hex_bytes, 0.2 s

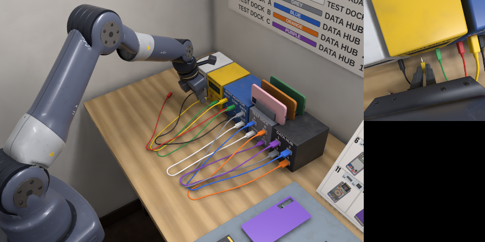R -1 734 952, 25 96 15, 50 0 -87, 10. Camera 771, -6 66 75, 100 9 0

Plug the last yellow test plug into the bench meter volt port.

82F8027FF800800800FFF
